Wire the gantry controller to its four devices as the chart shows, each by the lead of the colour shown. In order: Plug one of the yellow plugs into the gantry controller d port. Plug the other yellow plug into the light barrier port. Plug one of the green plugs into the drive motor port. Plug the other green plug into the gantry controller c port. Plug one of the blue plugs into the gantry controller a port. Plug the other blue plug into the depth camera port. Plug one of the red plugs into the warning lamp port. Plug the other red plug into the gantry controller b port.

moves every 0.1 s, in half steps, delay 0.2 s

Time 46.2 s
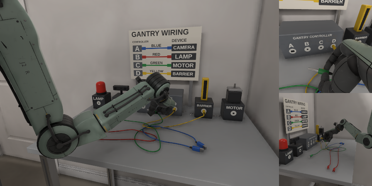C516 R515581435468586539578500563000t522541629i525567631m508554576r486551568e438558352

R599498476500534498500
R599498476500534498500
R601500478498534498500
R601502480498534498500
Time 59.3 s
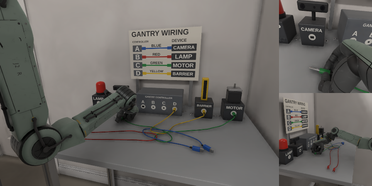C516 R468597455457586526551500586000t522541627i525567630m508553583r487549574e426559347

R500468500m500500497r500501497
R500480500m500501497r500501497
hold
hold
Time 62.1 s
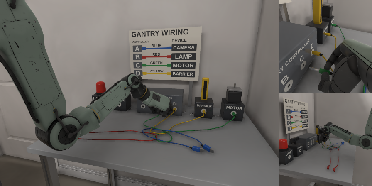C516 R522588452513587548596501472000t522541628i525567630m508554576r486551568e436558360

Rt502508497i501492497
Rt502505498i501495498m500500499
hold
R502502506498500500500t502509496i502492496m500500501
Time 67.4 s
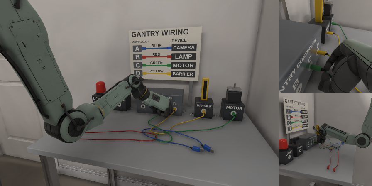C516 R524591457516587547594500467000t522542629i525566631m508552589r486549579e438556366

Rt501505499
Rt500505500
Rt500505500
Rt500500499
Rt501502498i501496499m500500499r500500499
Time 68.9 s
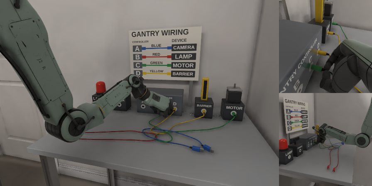C516 R524591458516587547594500467000t521547628i525567631m508553580r486550572e439556367

R501496514i501494497m500501497
R501496514t503505498r500501498
hold
hold
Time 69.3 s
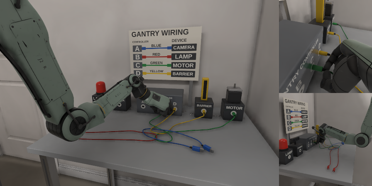C516 R524591459516587547594500467000t520548628i525566630m508554577r486551569e439556367

R502498508t503504499i501495498r500500501
R502498504t503499500i500500499m500499505r500498505
R502500502t502493501i499506500m500501508r500499507
R500500502t502490502i499508500m500499512r500498510
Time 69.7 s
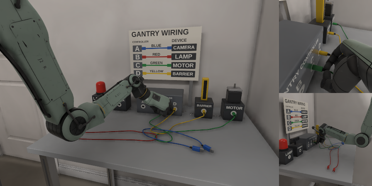C516 R524591459516587547594500467000t520548628i525566630m508554576r486551568e439556367

R500500500t502491501i499508500r500498508
Rt501495500i500504500
Rt500499500i500501500
R500498498
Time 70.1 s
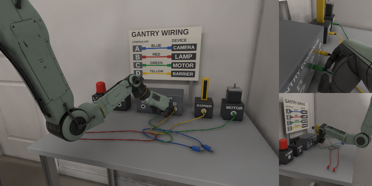C516 R524591459516587547595500467007t522537629i524575630m508553589r487548579e439556367

R498492496
R496484492
R495474486
R493464480t500498500i499502500
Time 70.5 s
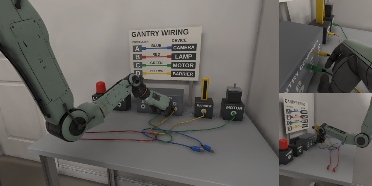C516 R524589458516587547594500467008t522537629i524575630m508553589r486548580e439556367

R491454472t500496500i499504500
R491452470
R495470480
R498490492
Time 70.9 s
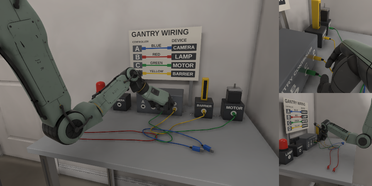C516 R522580453516587547594500467012t522535629i523578630m508553589r486548580e437557364

hold
hold
Rt500499501i499501502
R500500500t501492510i498510512
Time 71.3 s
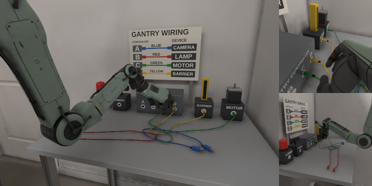C516 R522578451516587547594500467014t522534629i523579630m508553589r486548580e437557363

Rt501479518i496527519
Rt501463517i497536515
Rt498465508i500531504
Rt498477501i501514499
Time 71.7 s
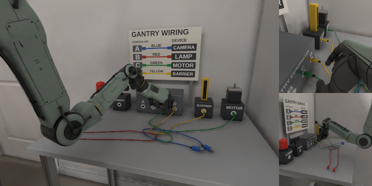C516 R522578451516587547594500467039t523518644i519601648m508553589r486548580e437557363

Rt497491499i501506498
Rt498496499
hold
R502500498498498500500t500503501i500499500
R509496486492492502500t500507501i500495500
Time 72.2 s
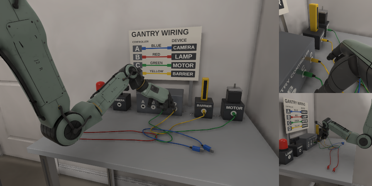C516 R522578451516587547594500467080t520488648i520621650m508553589r486548580e437557363

R515494475486486503500t500510501i500493500
R521494467482482505500t499510500i499494499
R523494465480480505500t499510500
R523492463478480505500t500510500i500495499
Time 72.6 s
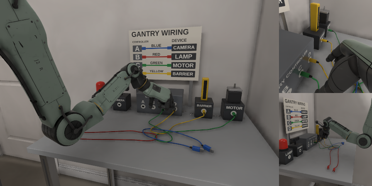C516 R524578448512590543596500473069t520495649i520614652m508553589r486548580e438557363

R523492463478480503500t500511500i500493500
R523494465478480501500t500510500i500491500
R521496463478480501500t500510500i500490500
R521496463478480501500t500509500i500490500
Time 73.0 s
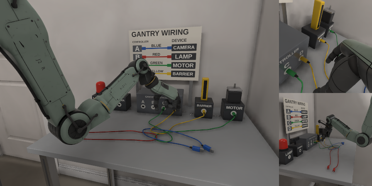C516 R528576440503596529599500488053t519508649i520606650m508553589r486548580e442556364

R521496465478480499500t500509500i500489500
R521496465476480499500t500509500i500489500
R521498463476480499500t500509500i500489500
R521498463478478497500t500510500
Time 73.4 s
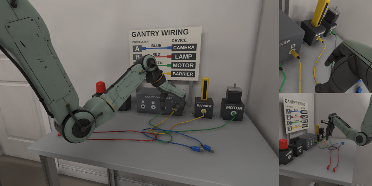C516 R533576431500599513600500504034t519519649i519593650m508553589r486548580e446555365

R519500463478478495500t501509500i501494500
R519500465478480493500t501504500i501495500
R519500465478480493500t500500499i500497500
R519502463478480493500t500504499i500494499m500500499r500500499
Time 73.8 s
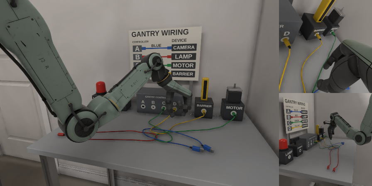C516 R538576422501600495598500520017t519531649i520582650m508553589r486548580e448555365

R519504463480480493500t500502500i500499500m500500501r500501500
R519504463480480491500
R517506463478480491500
R517508463480480491500
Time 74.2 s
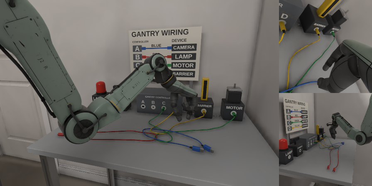C516 R542576413508598480593500535011t520534648i521576650m508553589r486548580e448555363

R517510465480480489500r500499500
R517510463480480487500
R515514463480480487500
R515518463482480487500
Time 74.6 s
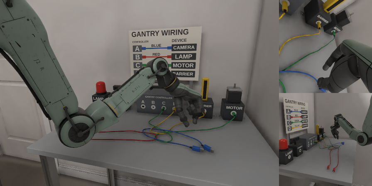C516 R547577404519593467587500550012t520534649i521578650m508553590r486549580e446556360

R515518465483480485500
R513522468485480485500
R511524470486482487500
R509524476488484488500
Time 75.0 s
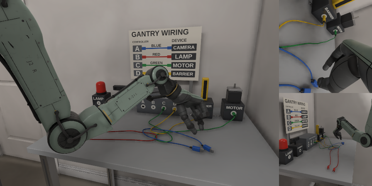C516 R551581396533585458578500563012t520534649i521578650m508553590r486548580e441558355

R507520482490488490500
R504512490494494494500
R500504498
hold
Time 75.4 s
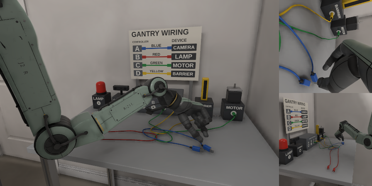C516 R554585390545577456570500571012t520534649i521578650m508553590r486548580e436559351

hold
R506518494500498500500
R512534488
R510534490
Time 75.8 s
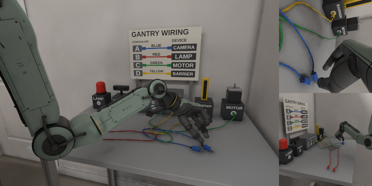C516 R554586390546576455569500572012t520534649i521578650m508553590r486548580e435559351

R506524496
R500518498
R498516500
hold
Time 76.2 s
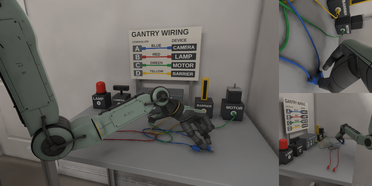C516 R556592388547576456569500573012t517535648i521578650m508553590r486548580e435559351

Rt505499501i500497500
R500504498t501504500i501494500
Rt501505500
Rt500505500i501493500
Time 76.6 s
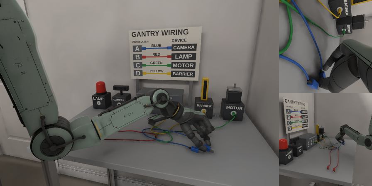C516 R556593388547576456569500573011t519535649i520577650m508553590r486548580e435559351

Rt500504500i501492499
Rt500504500i501492499
Rt500504500i501491499
Rt500505499i501492498m500500499
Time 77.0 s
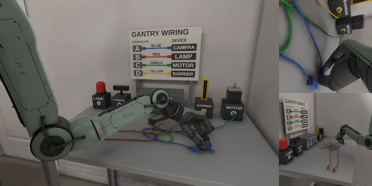C516 R556593388547576456569499573003t520541649i521573651m508553590r486548580e435559350

Rt501516494i503481493m500500496r500501497
Rt503527489i506471487r500500496
Rt504530487i506468485m500500496
R498500498t504530487i506468485m500500496r500500497
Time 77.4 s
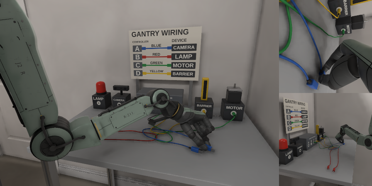C516 R556593388548576456569499573000t519542649i521569651m508553588r486548579e435559350

R498492498m500500496r500500497
R498482500m500500496r500500497
R500474502t504523491i504474489m500500496r500501497
R500468502t504516495i502481493m500500496r500501497
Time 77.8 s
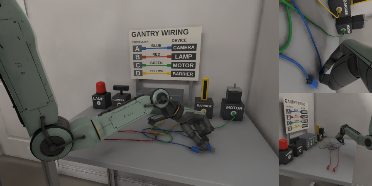C516 R556593388547576456569500573000t518544648i522569651m508553583r486548575e435559350

R500468500t504513496i502484494m500500497r500501497
R500480500m500500497r500501497
R500494500m500501497r500501497
hold
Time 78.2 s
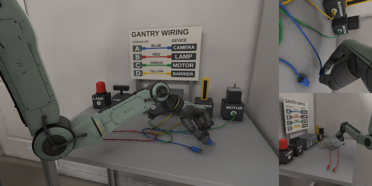C516 R556586388547576456569500573000t518543648i521569651m508553578r486549571e436559351

Rt504515495i502485495r500502499
R498498500500498502500
R492490510498490506500
R483480519496480512500
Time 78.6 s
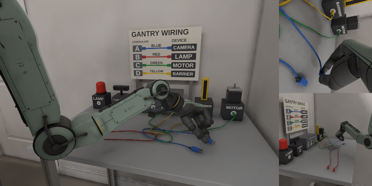C516 R556585388547576456569500573000t519542648i522568651m508554575r486551568e436559351

R473478525491474516500
R469480529491470518500t503517495i503483494
R467482531489470518500t504520493i504480492
R465484531487470518500t504523492i504477491
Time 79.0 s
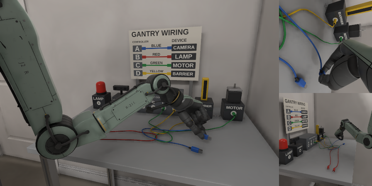C516 R552582392547578459558508581000t520542648i521569651m508554575r486552568e438558352

R463488533487470518500t504526490i504474489
R463490533487470516500t505529488i505472487
R463492533485470513500t505532487i506469486
R463492533483470513500
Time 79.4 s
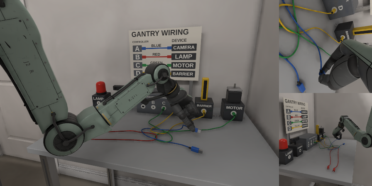C516 R544579399546580463536521591000t520543648i522568651m508554575r486552568e442558354

R463494533483470513500
R463496533482470511500t506531487
R463496533482470509500
R461496533482470507500
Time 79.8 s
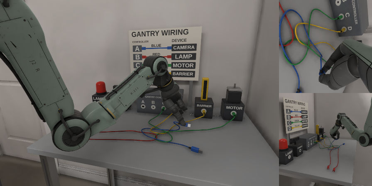C516 R536577406547580464512535593000t519543648i522568651m508554575r486552568e445557358

R461498533480470505500
R463500535480470505500t505528488i505471487
R463500535482470503500t506529487i506470486
R463502533482470501500t505523491i504476490r500500499
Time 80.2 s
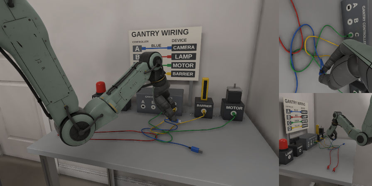C516 R528576413552577463489548587000t520543648i522568651m508554575r486552568e446556362

R461502533480470499500t504519493i502480492
R461502533480470499500t504514496i502485495
R463502535480470497500
R463502535480470495500t504517495i503484494
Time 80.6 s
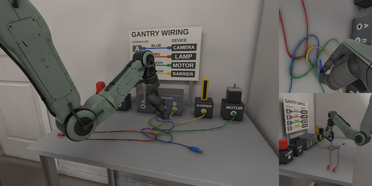C516 R520576421560572465470561574000t520543648i522569651m508554575r486552567e446555367

R463504535482470495500t503516495i502485495
R463506533484470493500t503519493i503482493
R463506533484470491500t503517494i503484494
R465506533484470489500t503520493i503480493
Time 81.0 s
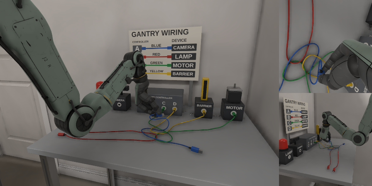C516 R512577429570565470457572555000t521542649i522568651m508554575r486552567e443554371

R465508535484470487500t503517494i503483494
R465510535484470487500t503520493i503480492
R467508535486468487500t503523492i504477491
R469508535489468486500t504526490i505475489
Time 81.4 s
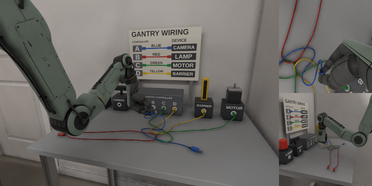C516 R505578437581556480453581535000t521543649i521569651m508554575r486552567e439555372

R471512535491470484500t504529488i505472487
R473512535491470484500t505532486i506469485
R475514535491468484500
R477514537493468482500
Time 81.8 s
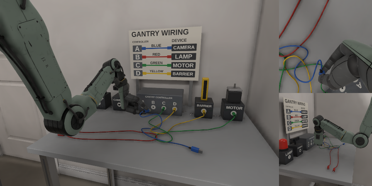C516 R498580445589545495457589516000t520543649i522568650m508554575r486552567e434555372

R479516539495470482500t504531487
R483516539497470482500
R489518536499470482500
R495518534499470482500
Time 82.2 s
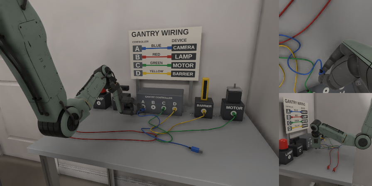C516 R493582454594532514467594501000t520543648i522568651m508554575r486552567e431556370

R499518530499474484500
R503516524500478488500
R503510514502486492500
hold
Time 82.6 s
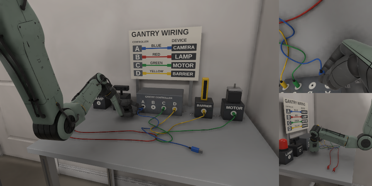C516 R492586463592520533481598493000t520543648i522568651m508554575r486552567e429557367

Rt505528489i505472488
Rt504521493i503479492
Rt504515495i503486495m500501499
R504500504506496502500
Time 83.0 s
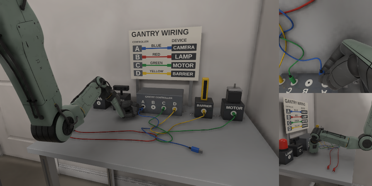C516 R492587465591516539485599493000t520543648i522568650m508554575r486552567e428557366

R506502510510492502500i502485495m500500501
R504502510
R502500508502498498500
R502500506500498496500
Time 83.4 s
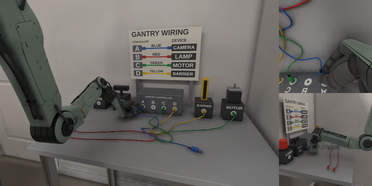C516 R493587466589516542484599496000t521543648i522569651m508555575r486552567e428558364

R502500506500500496500
R502500506498500496500
R500500504498500496500
R500500504t502514495
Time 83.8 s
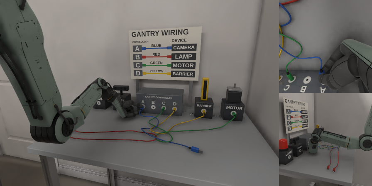C516 R493587468589514543486599497000t521543648i521569651m508554576r486552567e428557365

hold
hold
Rt501517494i503481493r500500501
Rt502522492i504476490
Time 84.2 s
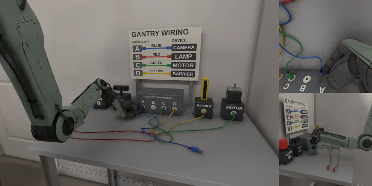C516 R493587468589512543488599496000t522543648i521569651m508554576r486552567e428557366

R502500502498498498500t502519494i504479492
R502500504496496496500t502522492i504477491
R502500504496496494500t503525490i505474489
R502500506t503528488i506471487
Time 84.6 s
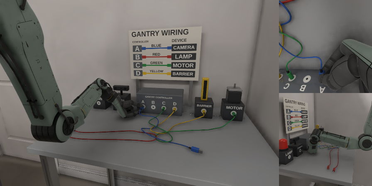C516 R493587469589512543489599495000t521543648i521569651m508554576r486552568e428557366

R502500506500500498500t503531487i506468485
R502500508500500498500
R502498510
R504498508
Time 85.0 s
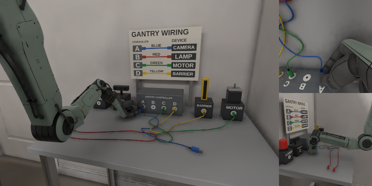C516 R493587469589510544492599493000t521544648i521569651m508554576r486552568e428557366

hold
R502500506
hold
hold
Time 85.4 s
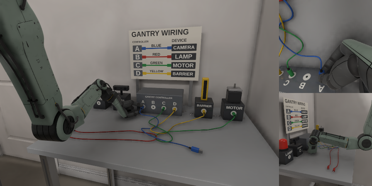C516 R494587470589510544492599493000t521544648i522569651m508554576r486552568e428557367

R502500504t502523491i504475490
R502500502502498502500t501508498i501491498
R502498500502498508500t500499500i501500500
R502496500501498514500i501500500
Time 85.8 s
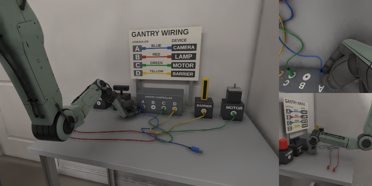C516 R494587470589510544492599493000t521543648i521569651m508554576r486552568e428557367

R502496498503498518500i500500499
R502496496505496522500t500499500i500500499
R502496492505496526500t500497500i500502499
R502496488505496526500t500493500i499507499m500499503r500498503
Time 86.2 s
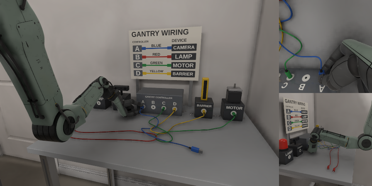C516 R494587470587517546483598495002t521542648i522571651m508554576r486552568e429557366

R503498484505496526500t499492500i498509499m500499504r500497507
R501498482505496524500t499495500i499505500m500499509r500497508
R501498482505496522500t499499500m500500506r500499507
R501500484503496518500i500499500m499501505r500500505
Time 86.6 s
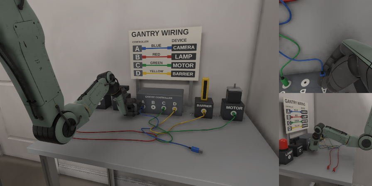C516 R494586467581532550464593498011t521535649i521577650m508553579r486550571e431557364

R502500490502498510500m499500503r500500503
R502500498502500504500i500499500m500500503
hold
R500500500t500501500m500500503r500500501
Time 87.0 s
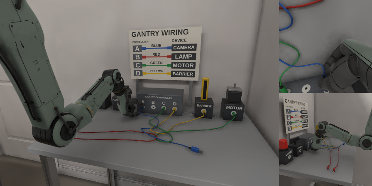C516 R494586464575541553452588500013t520534649i521579650m508553586r486549579e432558362

Rt500505500i500496500
Ri500495500
Ri500495500
Rt499504500i500495500
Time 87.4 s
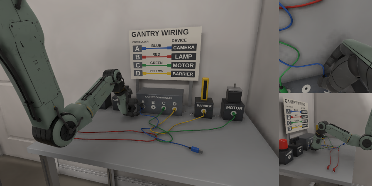C516 R494587464574541553452588500009t520537649i521576650m508553589r486549580e432558362

Ri501495500
Rt500504500i501495500
Rt500504500i501495500
Rt500504500i500494500
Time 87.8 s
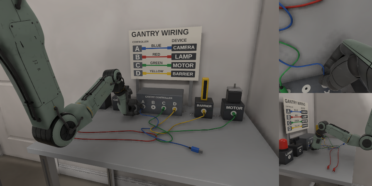C516 R494587464574541553452588500001t519541649i522570650m508553590r486549580e432558362

Rt500499500i500494500
Ri501493499
Ri501492498
Rt500506499i501495499r500500499
